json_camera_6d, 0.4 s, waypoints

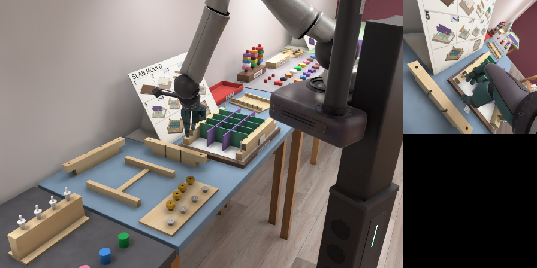R -42 -15 1348, -2 88 48, 18 -47 87, 34, tips 15 21 125, 24 69 125, 6 70 125, -10 40 66, -21 39 60. Base. Camera 1524, 1 -90 -44
{"arm": {"position": [-0.042, -0.015, 1.348], "rotation": [-0.984, -0.099, 0.148, 0.177, -0.467, 0.866], "gripper": 0.034, "thumb": [0.015, 0.021, 0.125], "index": [0.024, 0.069, 0.125], "middle": [0.006, 0.070, 0.125], "ring": [-0.010, 0.040, 0.066], "little": [-0.021, 0.039, 0.060]}, "base": [0.000, 0.000, 0.000]}

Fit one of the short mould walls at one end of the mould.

{"arm": {"position": [-0.092, 0.023, 1.329], "rotation": [-0.856, -0.227, 0.463, 0.516, -0.410, 0.752], "gripper": 0.032, "thumb": [0.015, 0.024, 0.124], "index": [0.024, 0.070, 0.125], "middle": [0.006, 0.071, 0.125], "ring": [-0.010, 0.040, 0.067], "little": [-0.021, 0.038, 0.059]}, "base": [0.000, 0.000, 0.000]}
